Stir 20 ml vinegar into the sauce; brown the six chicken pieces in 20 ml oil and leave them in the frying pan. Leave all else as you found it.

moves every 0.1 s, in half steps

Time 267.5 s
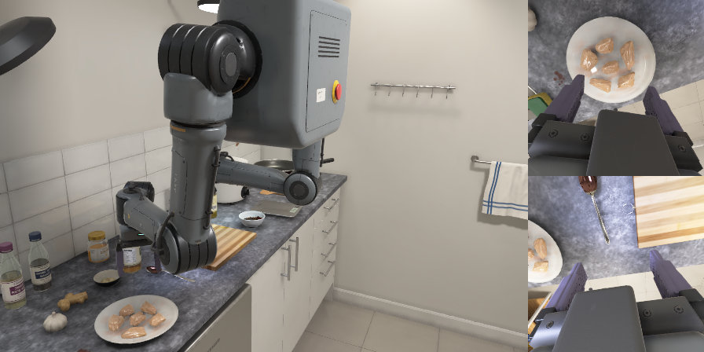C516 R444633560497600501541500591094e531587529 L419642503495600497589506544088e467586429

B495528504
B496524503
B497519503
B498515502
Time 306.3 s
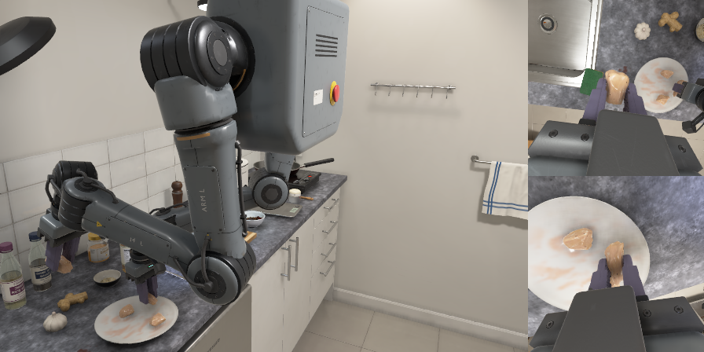C516 R422665510501600508556493583022e508585515 L393610454467593517545500589029e486586409

R495408493500450500500
R495406493499430502500
R496406491497422501500
R496410491498424499500
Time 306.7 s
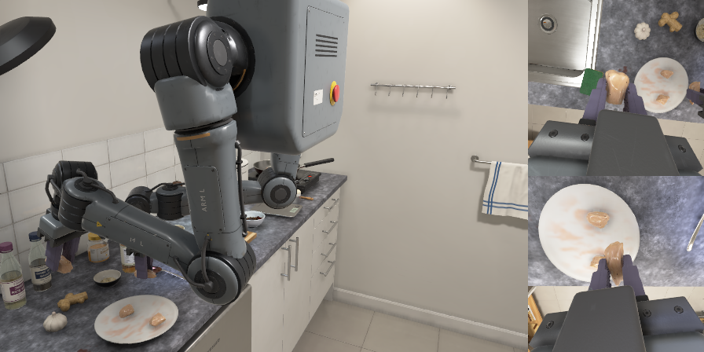C516 R422647509497600507519494598022e513586520 L393610454467593517545500589029e486586409

R495426493500438500500
R496448495498456499500
R499474497498478499500
R499494497500494500500
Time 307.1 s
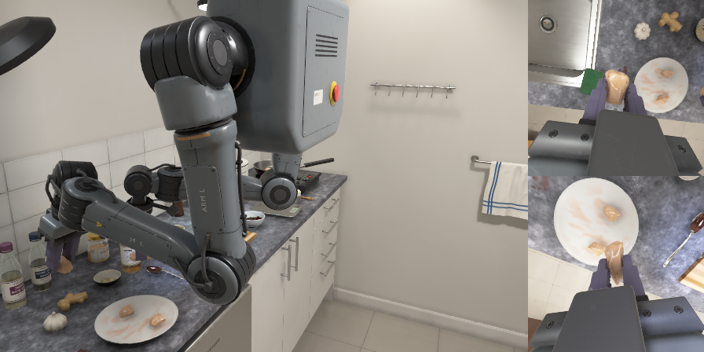C516 R421633507495600504478495597022e513586518 L393610454467593517545500589029e486586409

hold
hold
hold
hold
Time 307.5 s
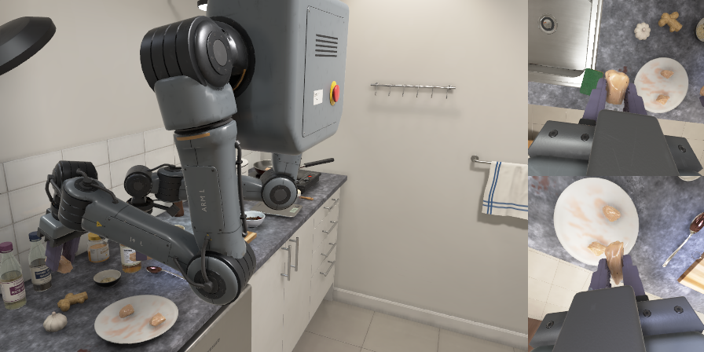C516 R421633507495600504477495597022e513586518 L393610454467593517545500589029e486586409

B500499500
B501496499
B503492498
B504488497
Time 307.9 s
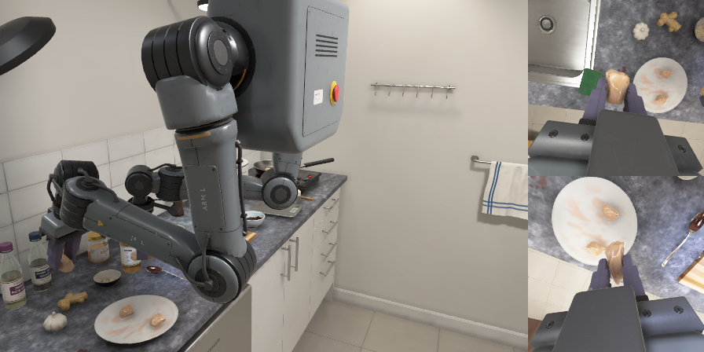C516 R421633509495600504478495597022e513586520 L393610456467593517545500589029e486586411

B505484497
B506480496
B507476495
B508473494
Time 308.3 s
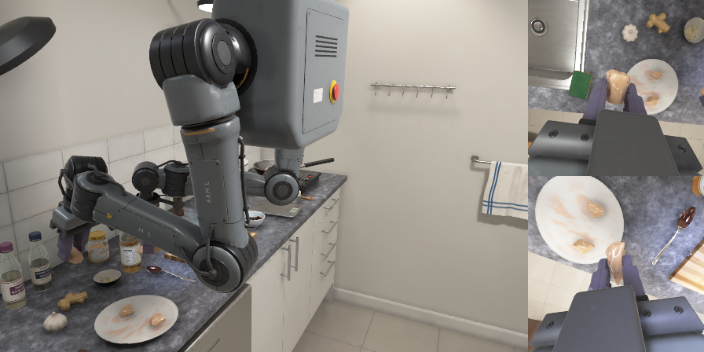C516 R423633517495600504479495598022e515586528 L394610464467593518546500589029e487586420

B509469493
B511465492
B512462491
R499498502 L499498502 B513459491
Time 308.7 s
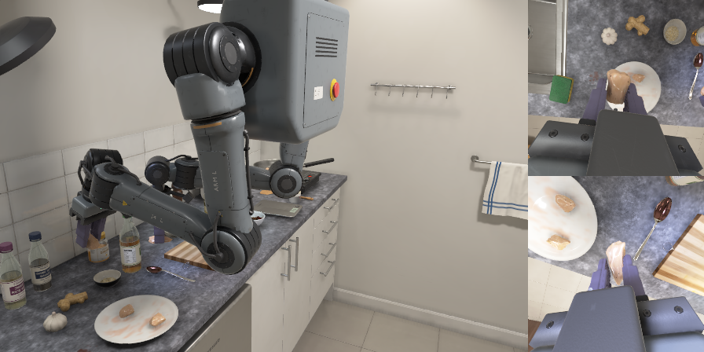C516 R427633537495600505481494598022e520586544 L397610485467593519549500587029e489586436

B513455490
B514452489
B515449488
B516447488
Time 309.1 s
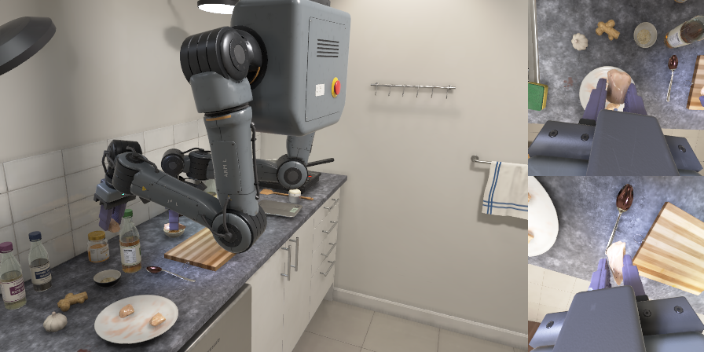C516 R433633561495600505485495599022e526586565 L402609510468593520551500586029e491586459

B517444488
B518441487
B518439487
B518438486
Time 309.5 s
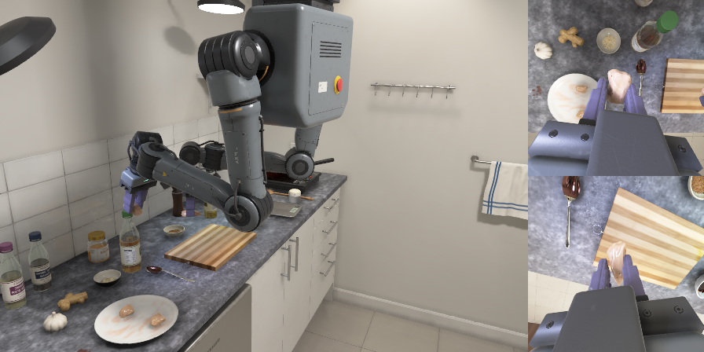C516 R440633587495600505488494599022e534586591 L407609537469593521554500584029e496586486

B519436485
B520434485
B520432485
B520431485
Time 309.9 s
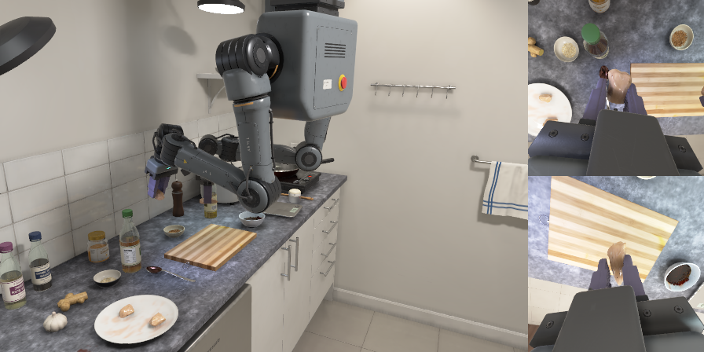C516 R453633624496600505493495600022e545586620 L417609576470593522559500581029e502586517

B520431485
B521430484
B521429484
B521428484
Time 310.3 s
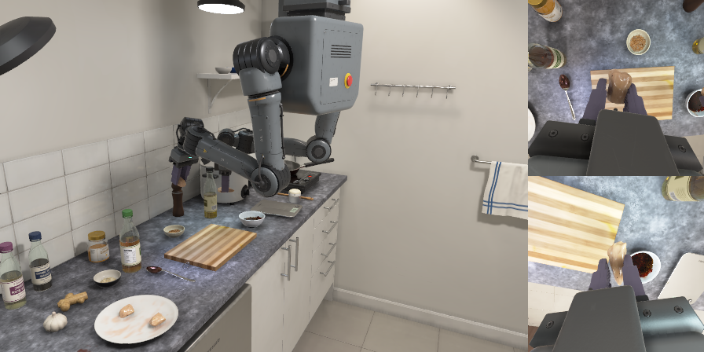C516 R466633659496600505498495600022e558586651 L428609613471593524562500578029e510586549

B521429484
B521429484
B521429485
B521430485
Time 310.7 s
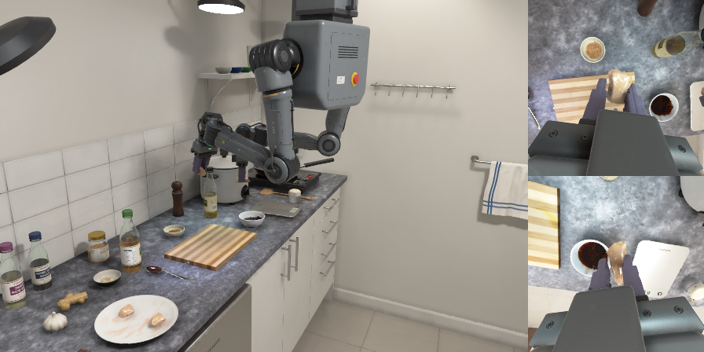C516 R481633694496600506503495600022e573586681 L441609649472593525566500575029e520586582

B520431484
B519432485
B519434485
B519436485
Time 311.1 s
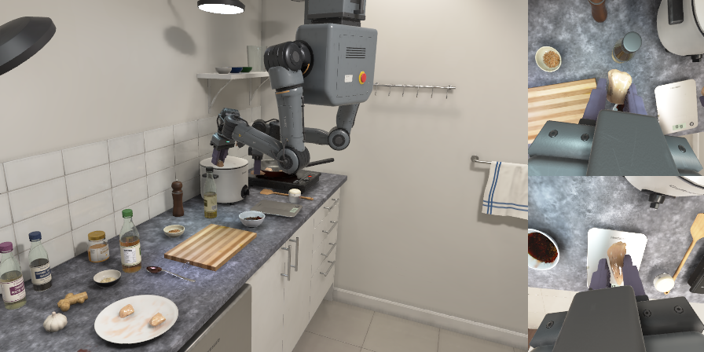C516 R496633722496600506507495600022e589586708 L454610679473593526569500572029e531586613

B519437486
B518439487
B517441487
B517443487
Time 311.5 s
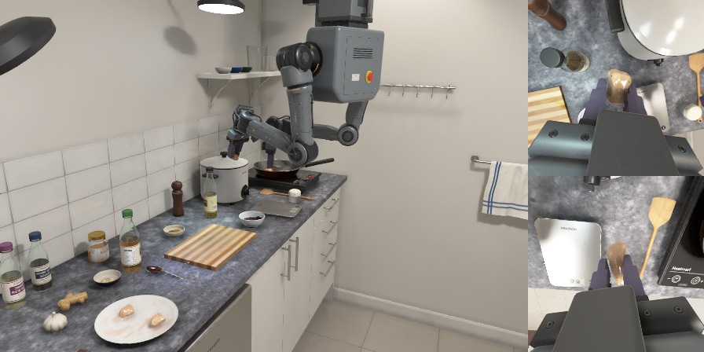C516 R512633751497600506511495599022e604586733 L468609710474593528572500569029e542586640

B516446488
B515449489
B515451489
B514454490
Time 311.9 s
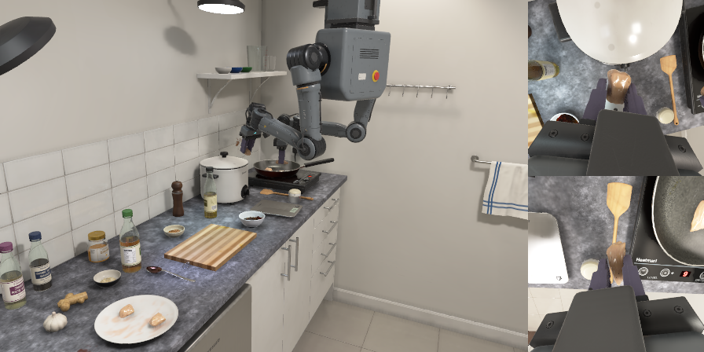C516 R527633775497600506515495599022e618586753 L482610736475593528575500566029e553586662

B513458490
B512462491
B511465492
B509468493
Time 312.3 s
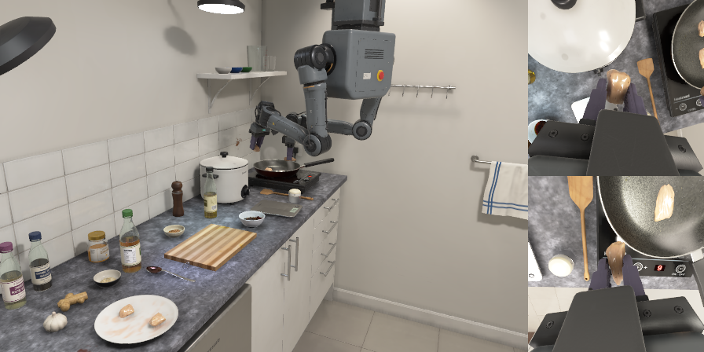C516 R540633796497600506518495598022e629586769 L493609758476593529577500564029e561586679

B508471494
B508475495
B507479495
B504486496
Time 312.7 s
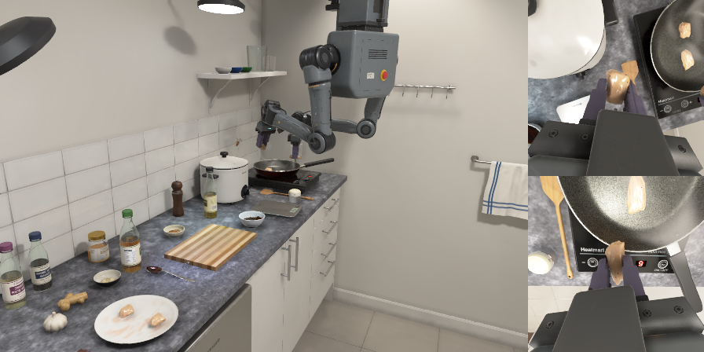C516 R547633806497600506519494598022e636586778 L500609769477593530578500563029e566586690

B501494497
hold
B499501499
hold
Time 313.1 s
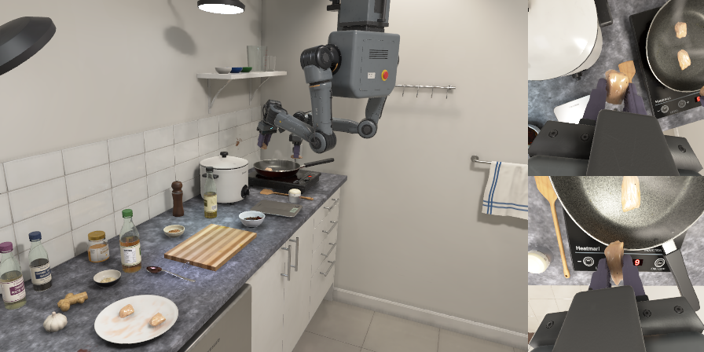C516 R549633808497600506520495598022e637586779 L502609771477593530578500562029e567586691

hold
hold
R483508522501504503500
R466518548501510507500
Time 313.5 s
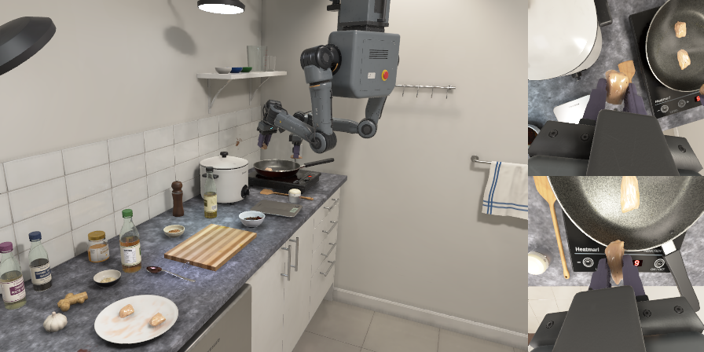C516 R548633810496600506522494597022e636586780 L502610771477593530578500562029e567586691

R450526568501512510500
R441532579503514511500
R437534586502516513500
R437534586502516513500
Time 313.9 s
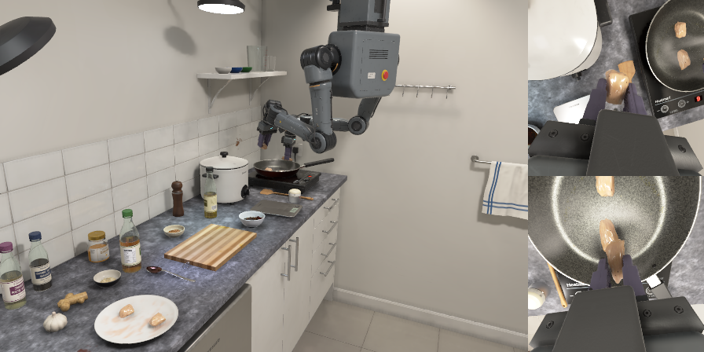C516 R538639824491599508531495595022e625582786 L502609771477593530578500562029e567586691

R440538581503516511500
R444540574503514511500
R459548553502510508500
R474554529
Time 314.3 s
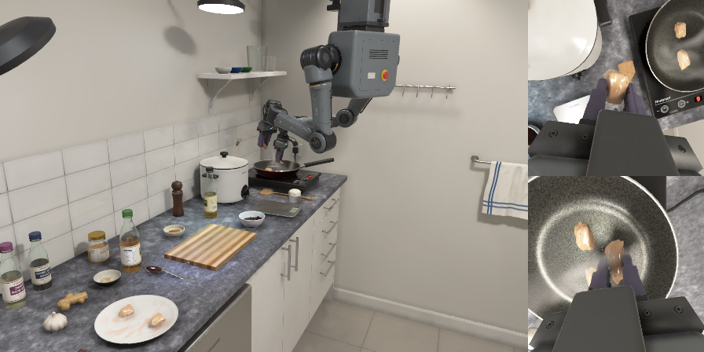C516 R525648841484598511542497591022e611574795 L502609771477593530578500562029e567586691

R485554514
R489546507
R494526503
hold
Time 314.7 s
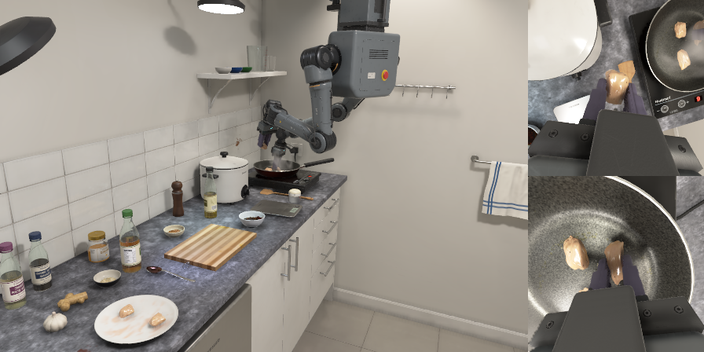C516 R522659844483598511542497590022e603567799 L502609771477593530578500562029e567586691

hold
hold
hold
R501500498
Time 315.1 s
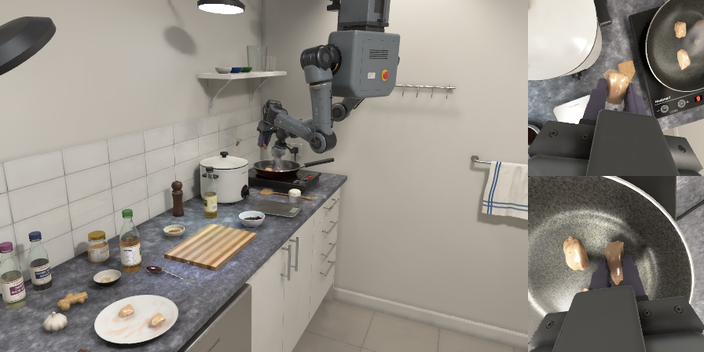C516 R522659844483598511542497590022e604568799 L502609771477593530578500562029e567586691

hold
hold
hold
hold
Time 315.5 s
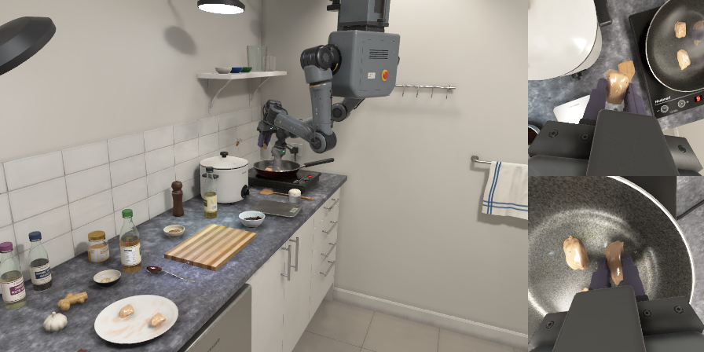C516 R522659844483598511542497590022e604568799 L502609771477593530578500562029e567586691

R500500500500500500522
hold
hold
hold
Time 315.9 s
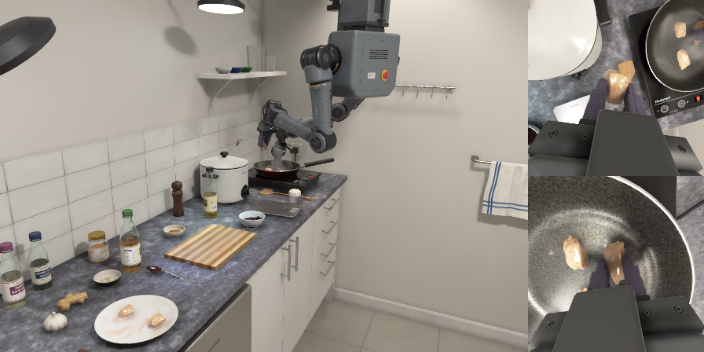C516 R522659844483598511542497590031e604568799 L502609771477593530578500562029e567586691

hold
hold
hold
R500482500 L502512517498496496500
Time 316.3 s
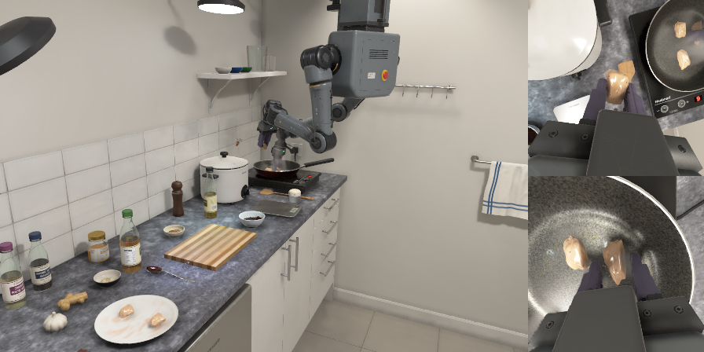C516 R522659844483598511542497590044e604568799 L502609771477593530578500562029e567586691

R500458500 L506528538494490494500
R513438501500504500500 L509544558491484492500
R530428496500506500500 L512556569488480489500
R557438493500510500500 L514562577487478486500
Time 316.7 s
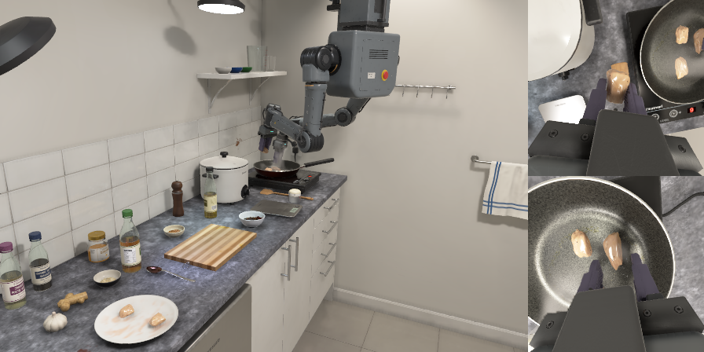C516 R525647844483598512545497589044e612574795 L504619783480596521571499571029e552587695

R579452494499516502500 L515562580487478486500
R592464492499518502500 L516560578489480487500
R594468491498518499500 L518560579490480485500
R595468490498518499500 L517560581490478485500
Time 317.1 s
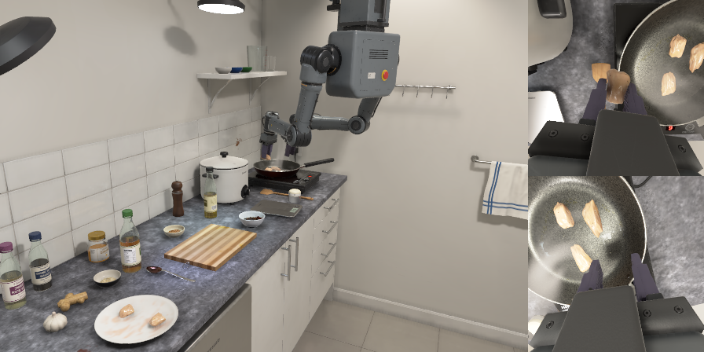C516 R541638842483598513554498584044e630583787 L506631798487599510560500580029e542584711

R594466491498518499500 L516558582492478486500
R593468490497518501500 L513560574492480486500
R593468490497518501500 L513562567493484487500
R593468490498518499500 L509560544496488491500
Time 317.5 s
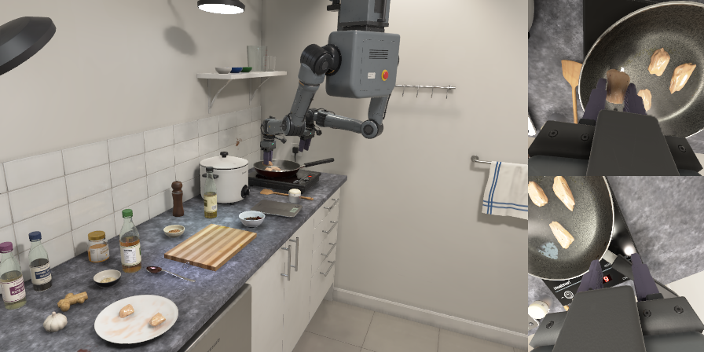C516 R561630840484598514565499576044e645587778 L509645815497600501546501589029e537575732

R594468491498518499500 L508558523
R581472491498514499500 L505554507
R561478493498512499500 L502546501
R533486498500508500500 L499528502
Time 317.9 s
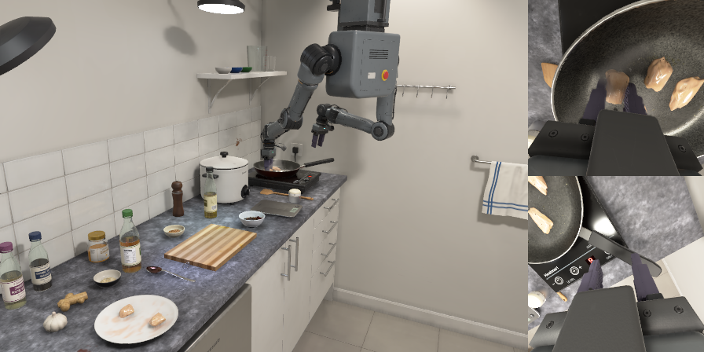C516 R581623838486598515574500567044e655587770 L511658820500600499543501590029e535570740

R512496500
hold
hold
hold
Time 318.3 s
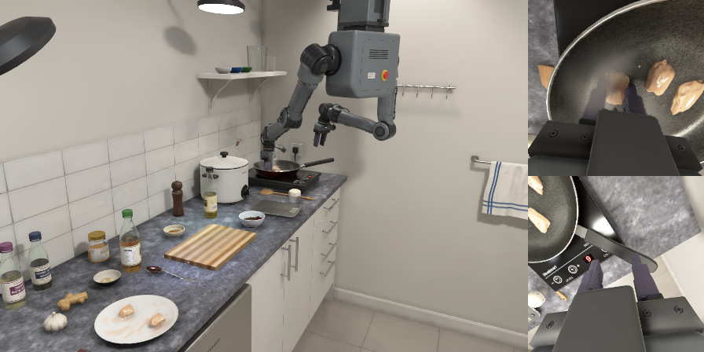C516 R583622838487598515575500566044e656587770 L511659820499600500543500590029e535569740

hold
L498500499
L499500497
L499500497
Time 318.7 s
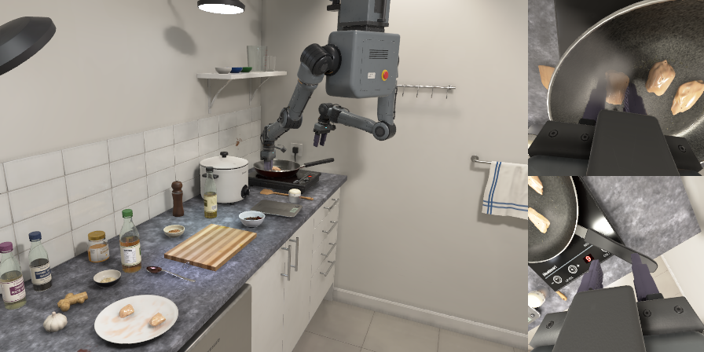C516 R583622838487598515575500566044e656587770 L510659820499600500543500590029e535569740

hold
hold
hold
L500500500500500500522
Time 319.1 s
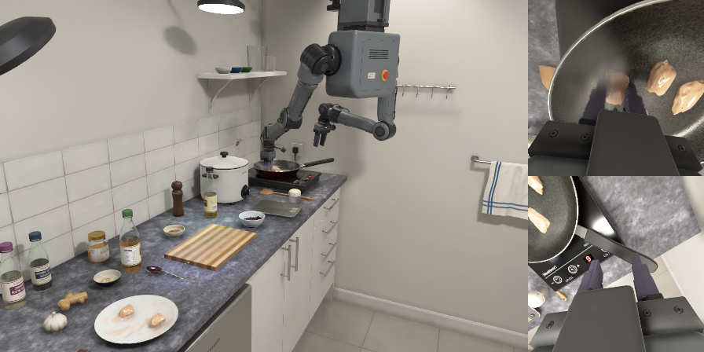C516 R583622838487598515575500566044e656587770 L510659819499600500543500590029e535570740

hold
hold
hold
hold
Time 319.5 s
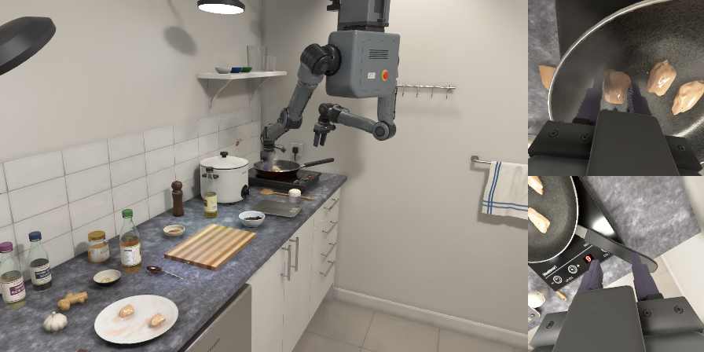C516 R583622838487598515575500566044e656587770 L510659819499600500543500590045e535570740

hold
L500498500
L500478500
L501450498
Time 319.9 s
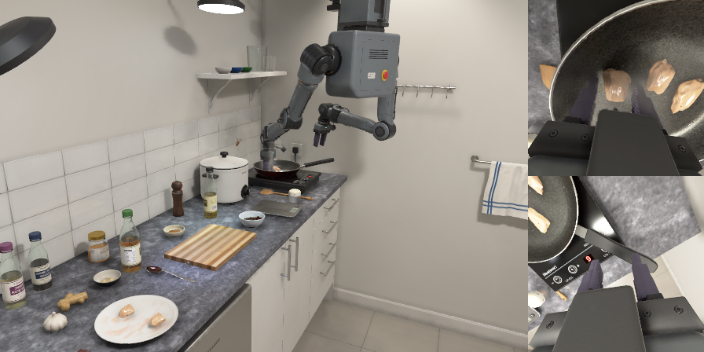C516 R583622838487598515575500566044e656587770 L510659819499600500543500590051e536570739

L515432486500508500500
L534426469499522502500
L555440448498534503500
L569454435498544503500
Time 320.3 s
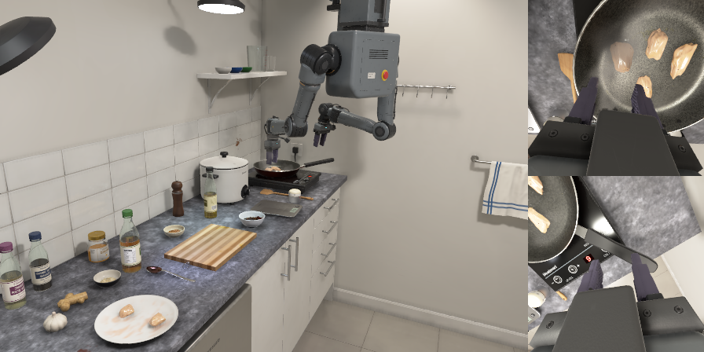C516 R583622838487598515575500566044e656587770 L517642813498600500556501583051e542579727

L576464430496548502500
L576464430498550503500
L568468437498544503500
L555476448496534502500
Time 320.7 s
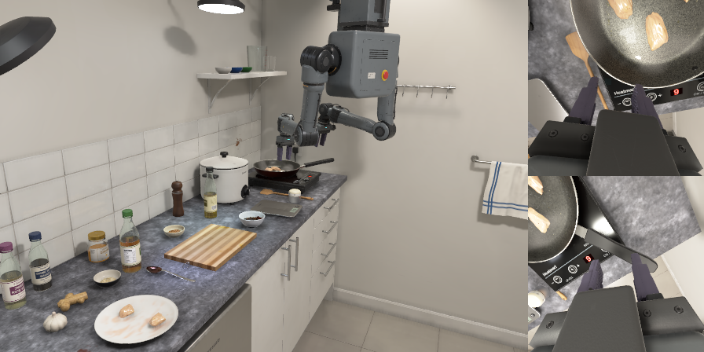C516 R583622837487598515575500566044e656587770 L533634798495600501581504559051e552585711

L533486470497522501500
hold
R500500500
L502500501500500500500
